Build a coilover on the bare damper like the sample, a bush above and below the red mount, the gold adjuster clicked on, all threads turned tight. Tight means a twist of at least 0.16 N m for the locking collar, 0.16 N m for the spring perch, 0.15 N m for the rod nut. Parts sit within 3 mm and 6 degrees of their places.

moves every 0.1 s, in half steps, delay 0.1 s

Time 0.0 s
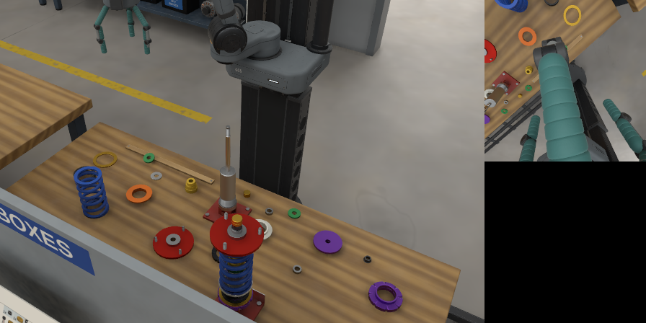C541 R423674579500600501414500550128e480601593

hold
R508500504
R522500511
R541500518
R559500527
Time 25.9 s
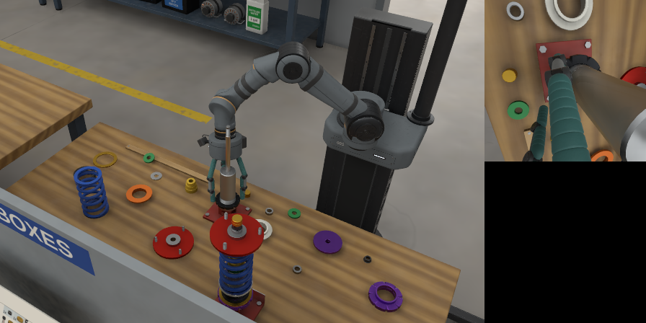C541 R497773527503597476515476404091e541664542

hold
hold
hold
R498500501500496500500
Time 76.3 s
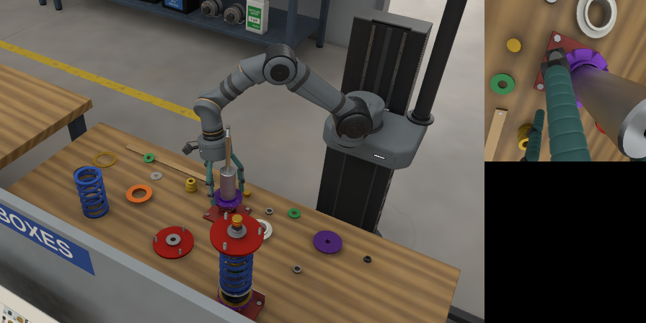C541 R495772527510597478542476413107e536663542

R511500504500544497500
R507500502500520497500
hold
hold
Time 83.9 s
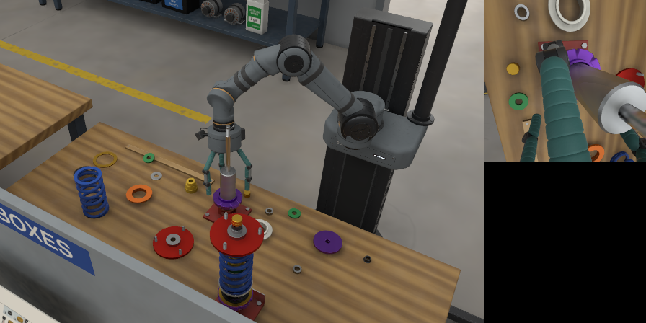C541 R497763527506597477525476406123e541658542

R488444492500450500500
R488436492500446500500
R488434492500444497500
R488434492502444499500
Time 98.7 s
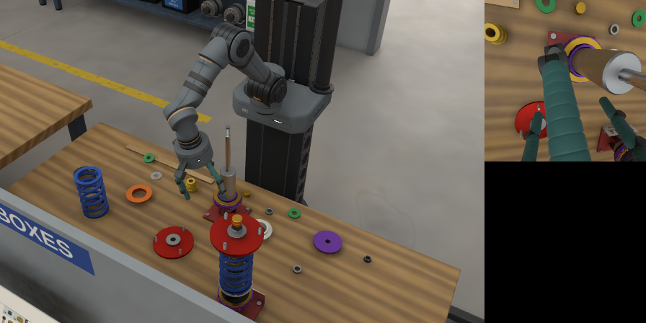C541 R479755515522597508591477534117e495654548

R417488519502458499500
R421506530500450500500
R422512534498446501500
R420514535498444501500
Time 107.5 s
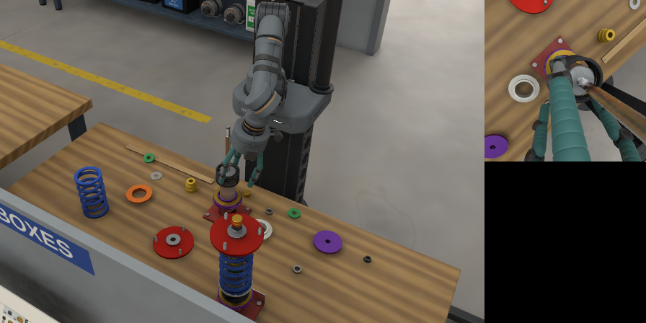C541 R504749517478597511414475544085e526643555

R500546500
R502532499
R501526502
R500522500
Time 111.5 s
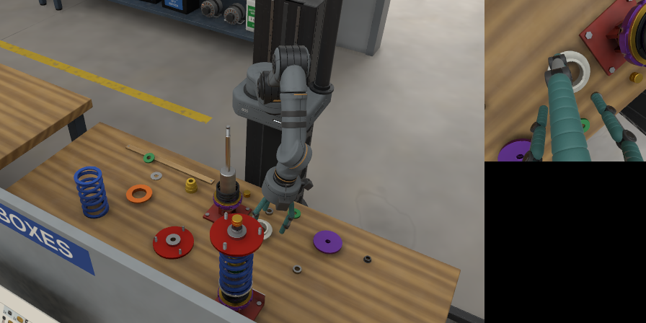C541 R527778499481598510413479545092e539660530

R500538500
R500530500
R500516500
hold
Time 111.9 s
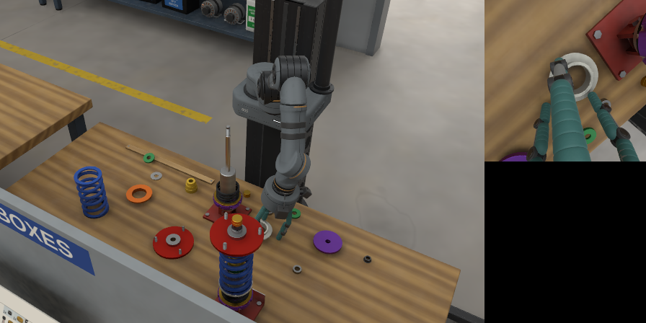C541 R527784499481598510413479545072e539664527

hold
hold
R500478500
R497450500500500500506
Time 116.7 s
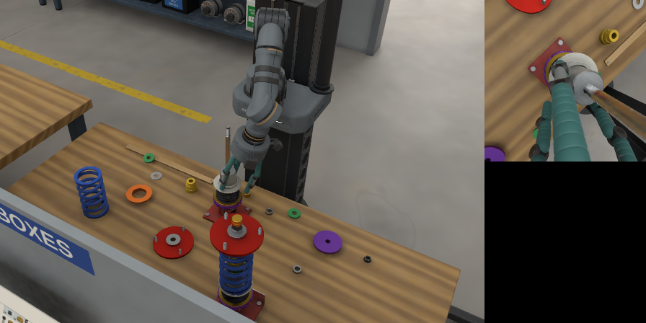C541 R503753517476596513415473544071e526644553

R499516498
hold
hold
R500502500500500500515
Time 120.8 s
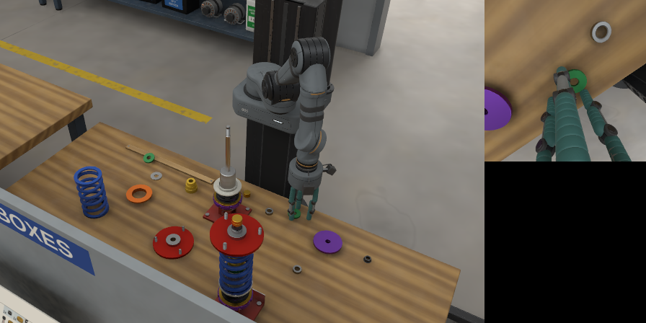C541 R556786520500600500411500546049e552656537

hold
R498478501
R494454499
R485430497
R474416493
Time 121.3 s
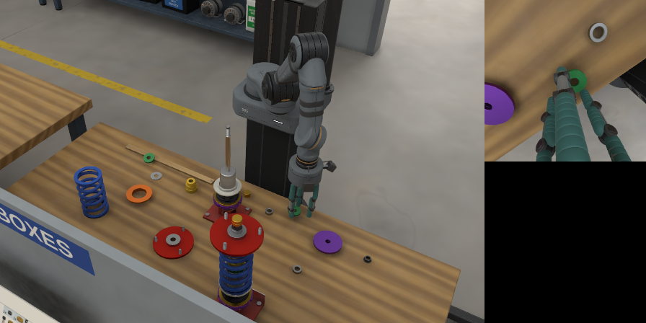C541 R555780520500600500411500546049e548650544

R465408493e465456571
R462406492
R464404491
R461404491
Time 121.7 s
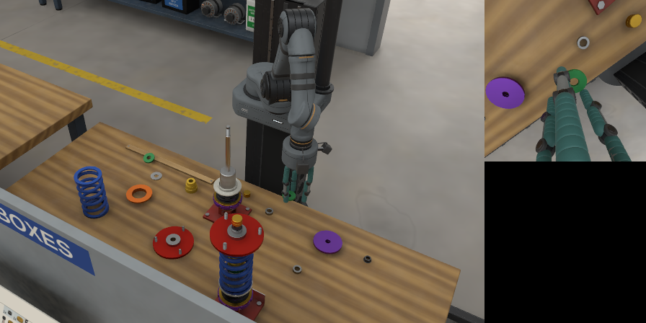C541 R547760518500600499411500546049e541641560

R460404492
R462404492
R462404492
R461404491
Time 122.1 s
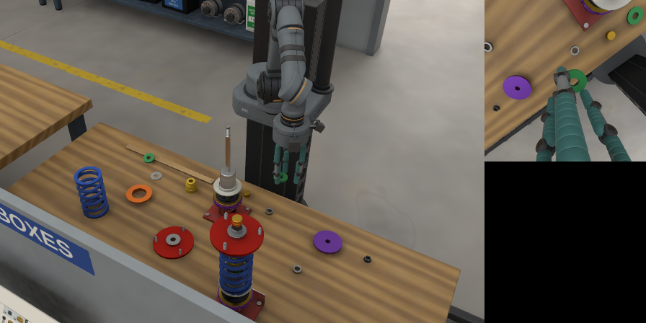C541 R539739516500600499411500546049e534638571

R461404491
R460406492
R455408493
R451408491
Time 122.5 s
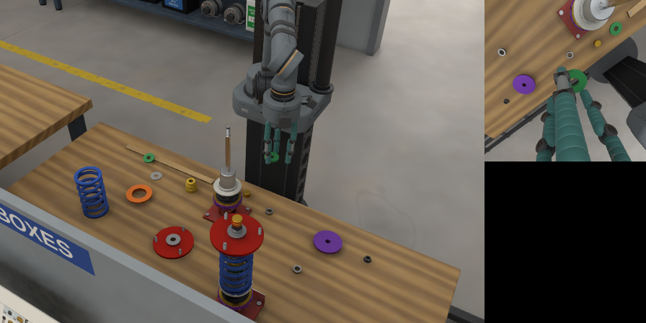C541 R531718515500600499411500546049e529637574

R445412494
R439418496
R426430499
R415446501
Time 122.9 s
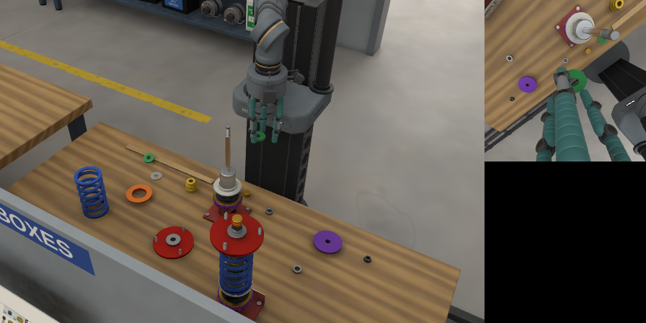C541 R518699514500600499411500546049e523638571

R407468504
R406486506
R421496506501498502500
R443498506
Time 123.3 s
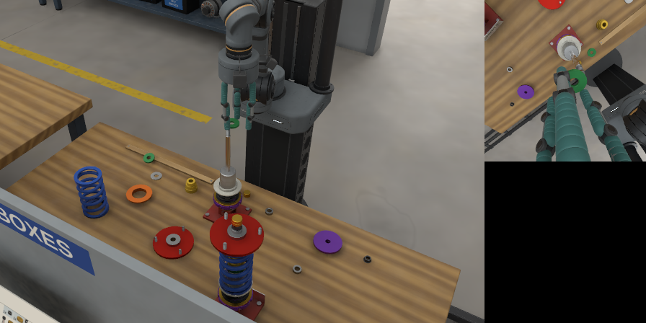C541 R499693515500600500411500546049e513639568

R471498503
hold
hold
R500500500
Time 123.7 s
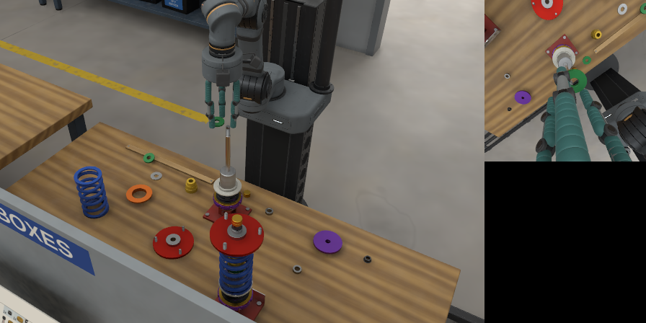C541 R494693515500600500411500545049e511639568

hold
R501502502
R519508507
R537512513
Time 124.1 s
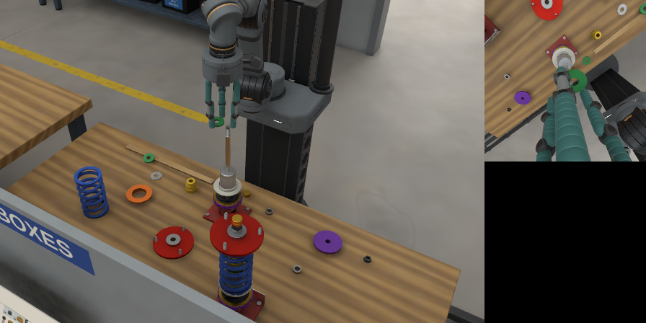C541 R494693515500600500411500545049e512639569

R537514513
R527514511
R512518505
R504520502
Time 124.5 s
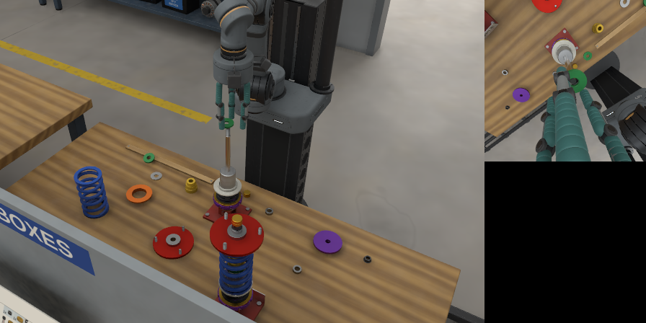C541 R501696518499600500411499545049e516638573

R500528500
R500536500
R500536500
R500534500
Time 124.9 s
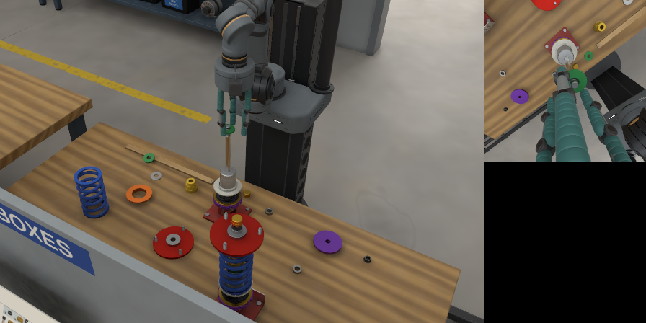C541 R501703518499600500411499545049e517638575

R500540500
R500546500
R500552497502500506500
R502552499506500513500
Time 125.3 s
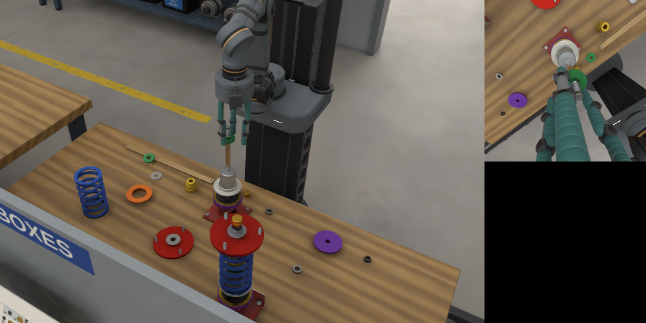C541 R501712518499600501411499546049e518638574

R502560499511500522500
R502568499515500527500
R502568499513500528500
R502562499510500525500
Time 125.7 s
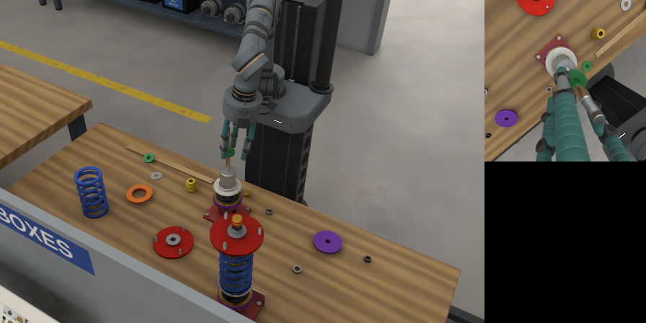C541 R502726518482598510413480544049e524639566

R500554500508500516500
R500550500505500509500
R497540500
R498530501
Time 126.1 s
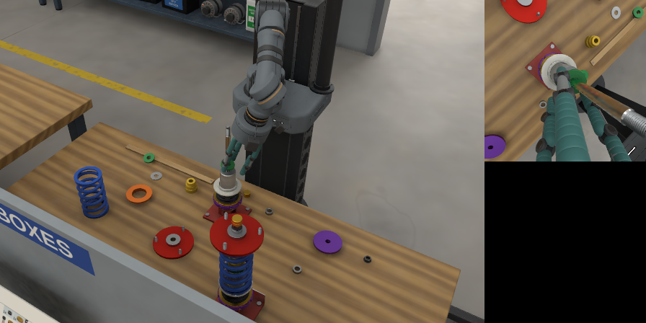C541 R502738518471595515416468543049e527641559

R498516501
hold
hold
R500502500500500500516
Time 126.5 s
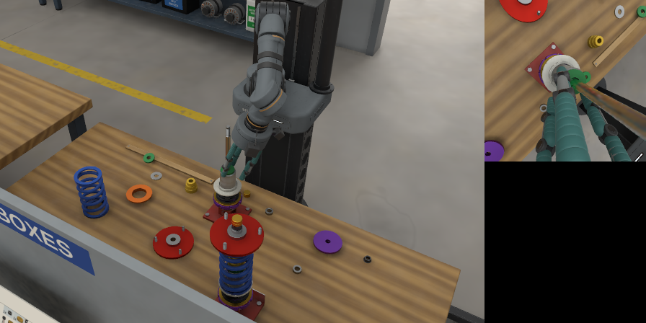C541 R502740518471595514416468543049e527641559

hold
hold
hold
hold
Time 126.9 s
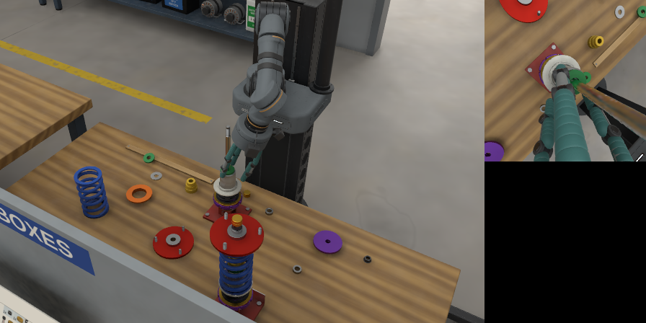C541 R502741518471595514416468543065e527641558

hold
R502496499
R505480496
R512460493
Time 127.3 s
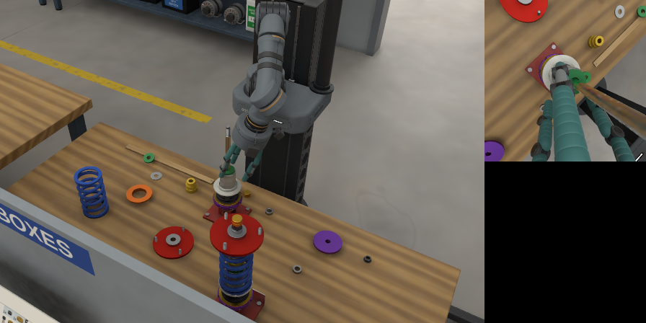C541 R502739518471595514416468543065e527641559

R531444484
R550440476
R556452480502502499500
R553470492500506497500
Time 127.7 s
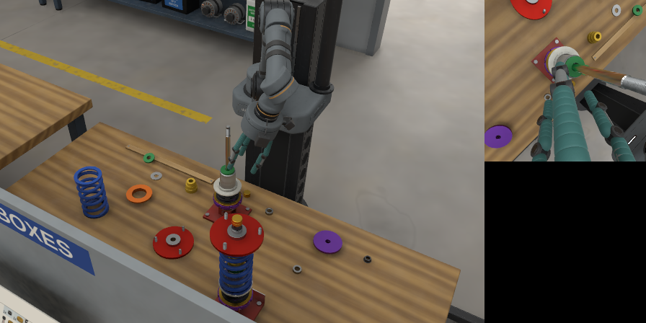C541 R511727514472595514416469544065e531641560

R538500515499514498500
R529528535497520497504
R521554553496524493500
R514568564495528491500
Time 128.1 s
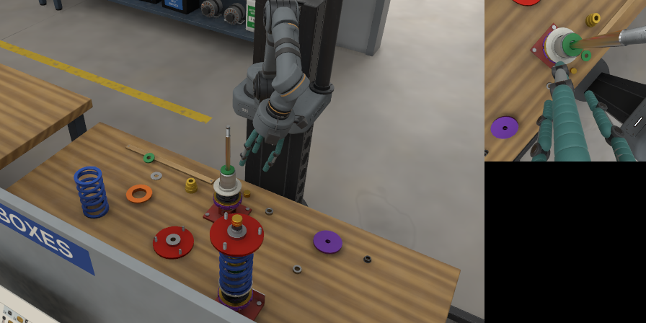C541 R518732520477596516422472555069e533640563

R505578571494532492500e500492531
R497578568492532491500e495494525
R487578563491534489500e483498517
R475574555490532491500
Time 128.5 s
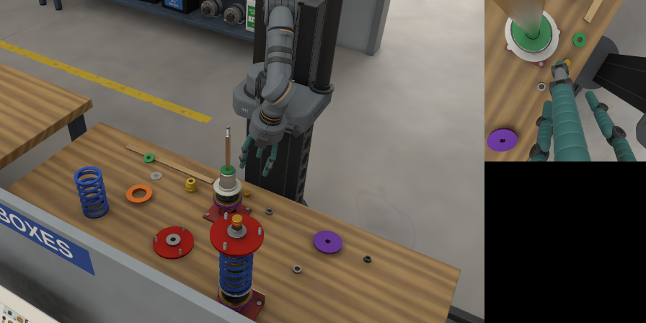C541 R518749535487598515436480574069e531638568

R475554536491522492500
R481532518493512495500
R482520510496508498500
R484518508496508498500
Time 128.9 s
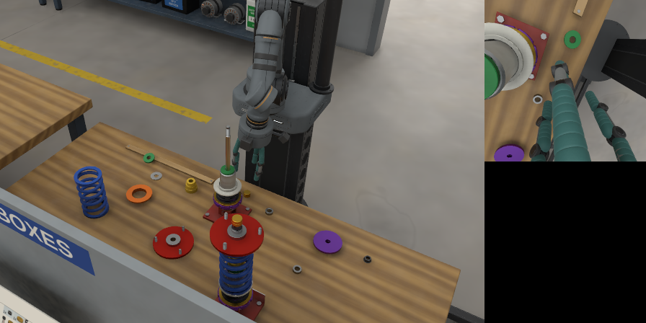C541 R513758541492599511445486582069e527639568

R484520508496508498500e508504488
R482520510496508498500e518506487
R485520513496508498500e509506490
R476528515494510499500e493510488
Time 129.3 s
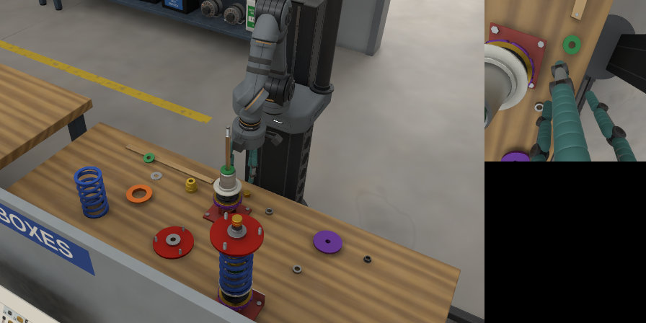C541 R510763543495600509450490586069e528640566

R461540519492516496500e473516483
R454546523491518495500e456522485
R455542521490518498500e450522490
R464534517492514499500e455518496
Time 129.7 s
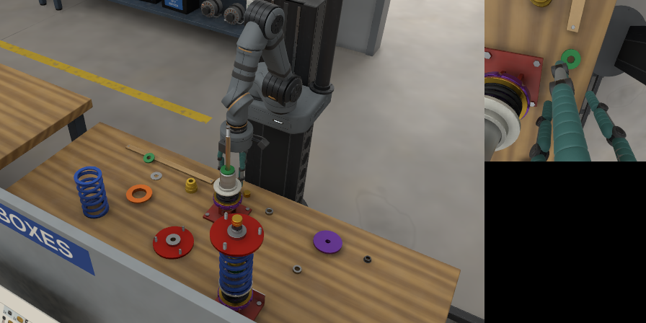C541 R501772547500600502462498592069e518644562

R479520509496508501500e476510499
hold
hold
R500500500500500500500
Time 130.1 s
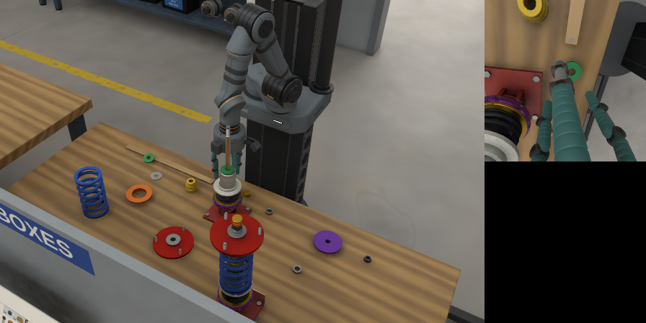C541 R499774548500600500465500594069e515645562

R500500500
R501506502
R501520502e492514491
R501532502e488526486
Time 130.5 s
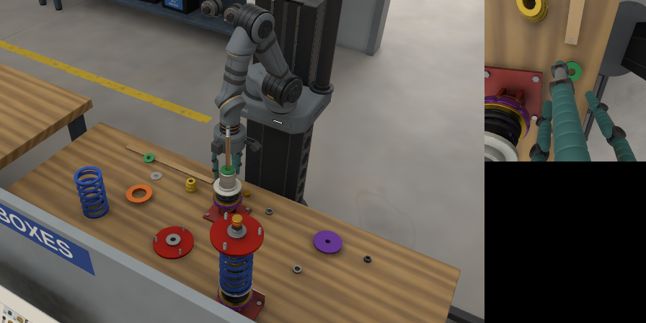C541 R499776548500600500465500594069e514647561

R501538502e487532485
R500538500500500500477e484530484
R501534502e487528487
R500526500e499524496
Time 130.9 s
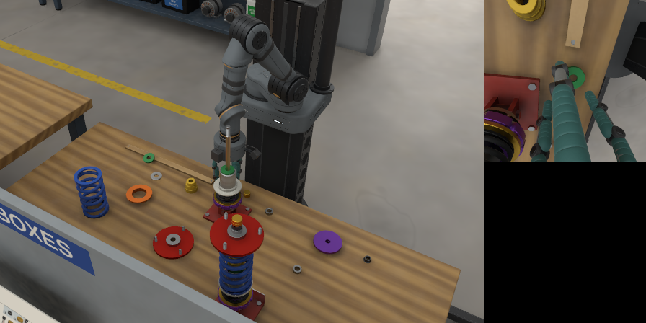C541 R499785549501600500465500594062e511653558

Re503512500
hold
hold
hold
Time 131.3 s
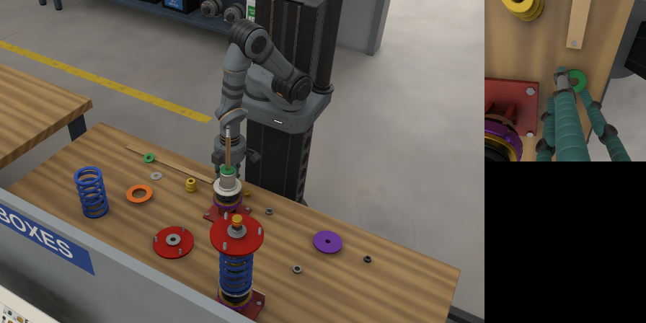C541 R499786548500600500465500594049e511655558

R501500502
R500500500498500501507
R500500500
R500500500500500500500
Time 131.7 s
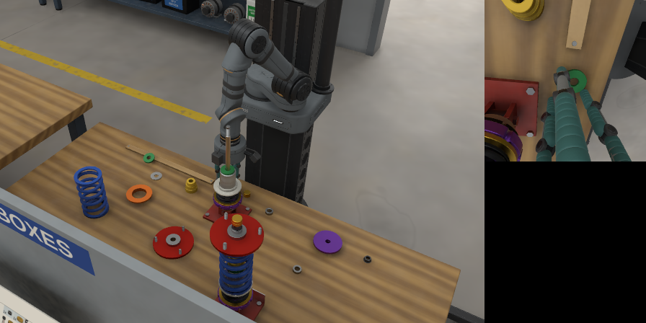C541 R499786549500600499465500594049e511655558

hold
hold
hold
R500478500
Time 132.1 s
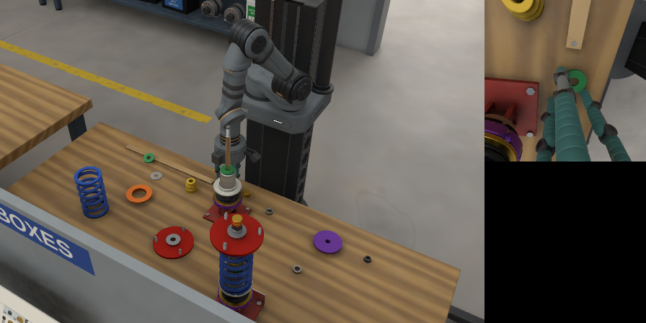C541 R499786549500600500465500594049e511655558

R499454498500502500500e536472527
R492428496500508500500e556458545
R488410495500514500500e558456548
R485402492502516499500e556456545
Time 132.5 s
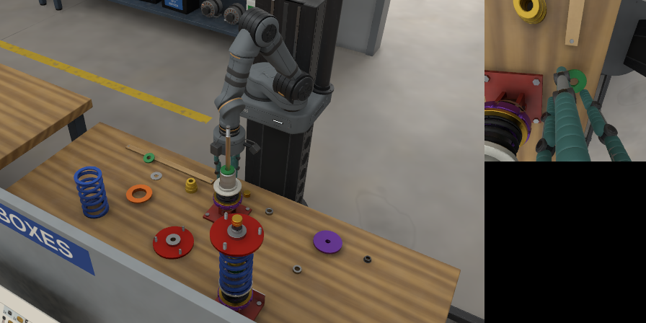C541 R498772548500600499470501595049e521646566

R483400488502516499500
R483398486502516499500
R482398484502516499500
R483400483502514499500
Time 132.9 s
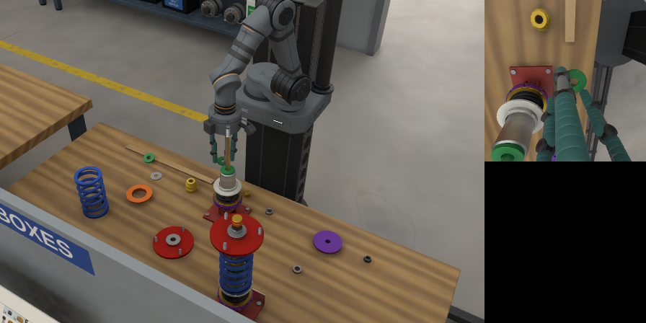C541 R494750545499600500482500598049e531640575

R484400477502512499500
R485402473502510499500
R484402469500510500500
R483404464
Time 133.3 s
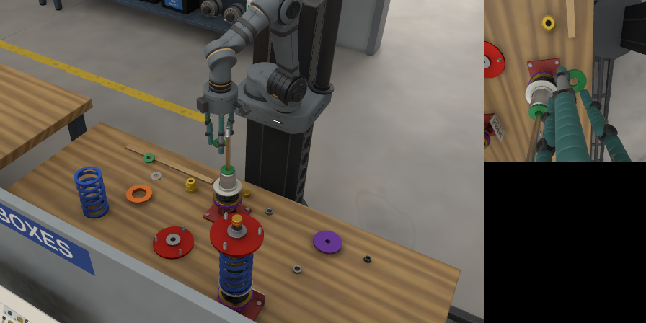C541 R491728540499600500490500599049e534638577

R484406459500504497500
R489408455500504497500
R490408451
R500412450500506500500
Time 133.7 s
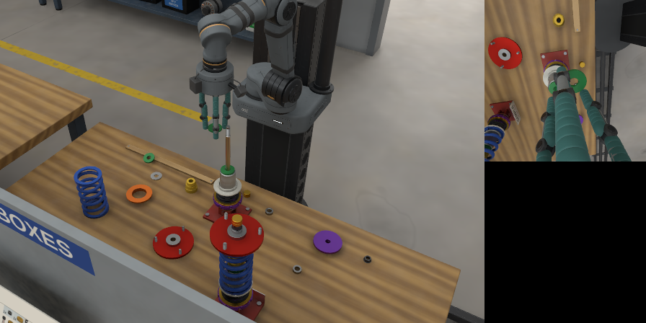C541 R488708530499600500492500600049e529638573

R509418451499508498500
R516436460499510498500
R518458472500510497500
R513480484
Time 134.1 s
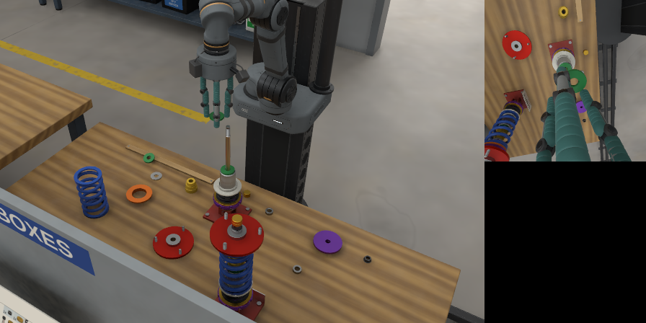C541 R491694522500600500499500600049e524640567

R505494493
R499500498500500500500
hold
R502502499
R515506487
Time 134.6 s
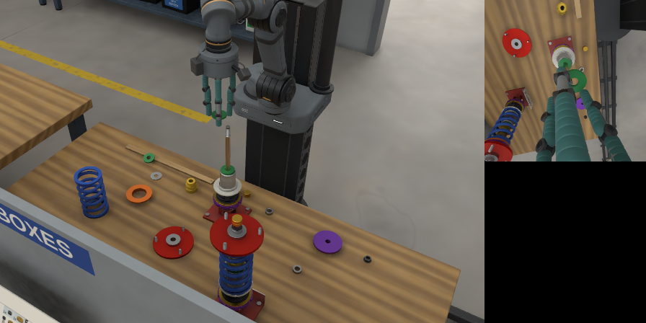C541 R491693521500600500500500600049e523640566

R528512477
R529514473
R523516478
R511516488
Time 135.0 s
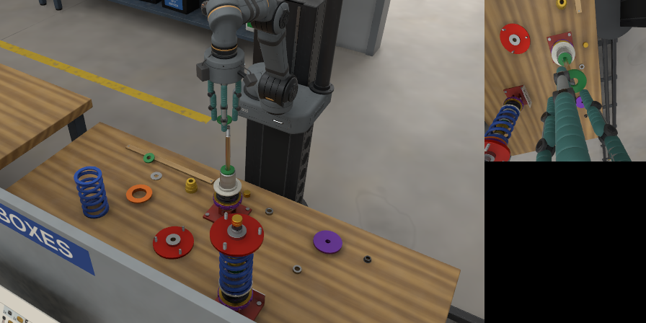C541 R496695517500600501500499600049e526641564

R503518497
R501526502
R500534500
R500536500
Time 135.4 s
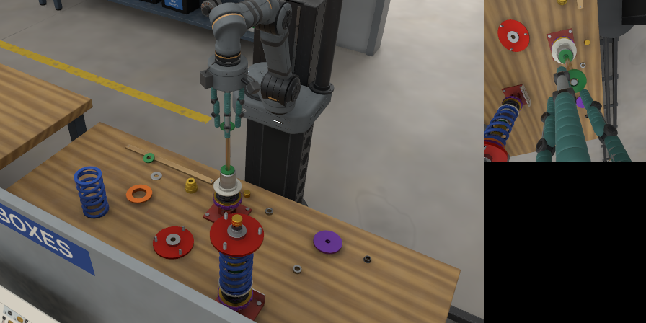C541 R497701516500600500500500600049e528641565

R500534500
R500538500
R500544500e513506497
R499550498506500501500
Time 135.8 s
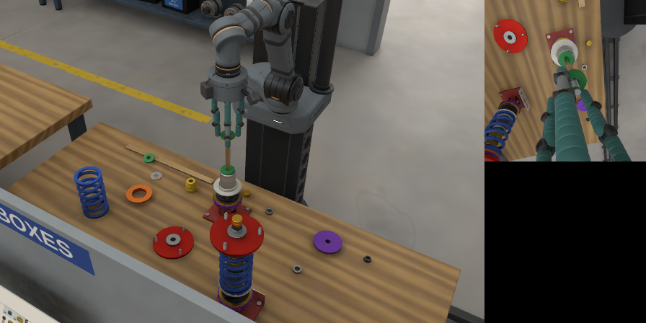C541 R498709516500600500500500600049e530641565

R499550498513500503500
R497558497523500502500
R499566498530500501500
R499568498530500498500
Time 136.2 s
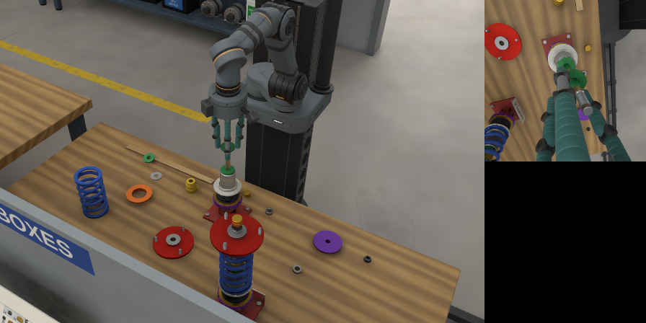C541 R498721516499599513500487599049e527646555

R497566500528500500500
R497556500520500502500
R498548501511500501500
R498536501
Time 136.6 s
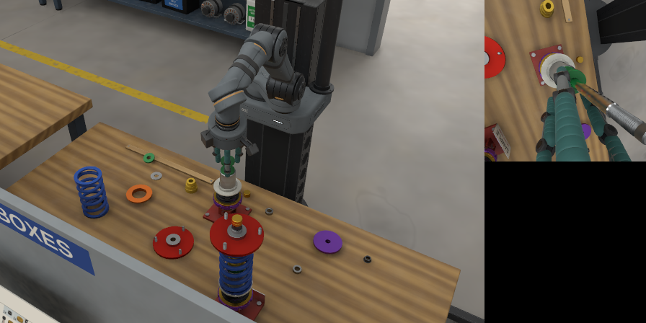C541 R498734515500595531500469595049e523653544

R498528501
R498516501
hold
hold
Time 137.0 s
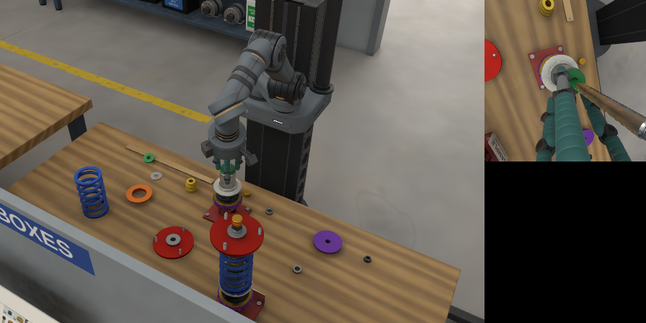C541 R498739515500595532500468595049e523655543

R499502498500500500516
hold
hold
R501500502
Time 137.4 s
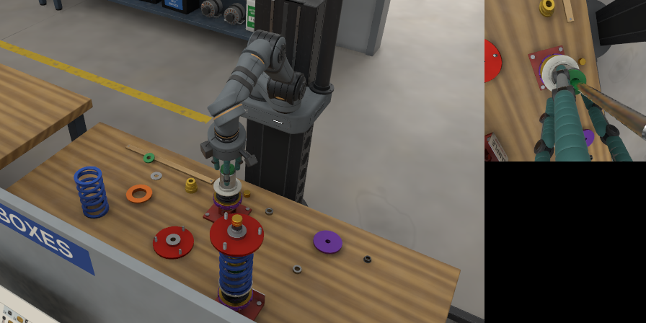C541 R497739515500595532500468595062e523655543

hold
hold
R499488496
R499468490
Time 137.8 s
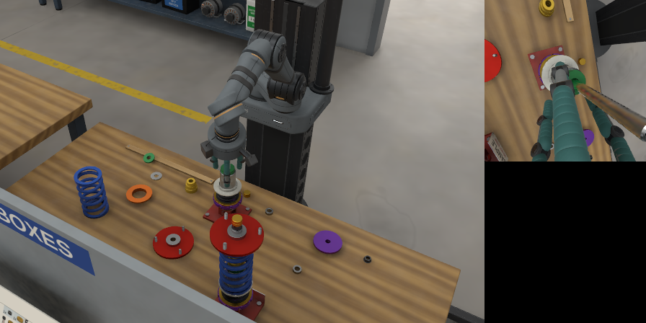C541 R497738515500595532500468595065e523655543

R501450476
R500440453500498500500
R494444443500496500500
R486456449500494500500
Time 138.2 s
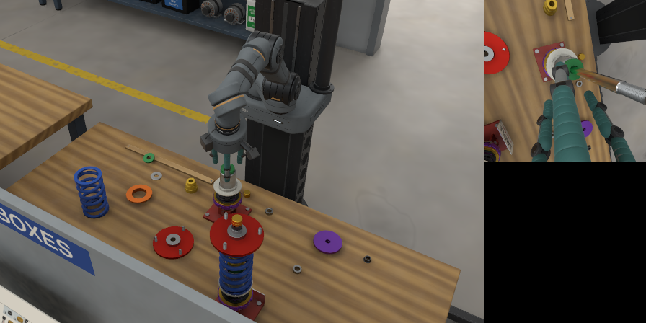C541 R497726507499595532499468595065e519656538

R470478473499490498500
R449504501497484500500
R432524525496478498500
R422536541494472499500
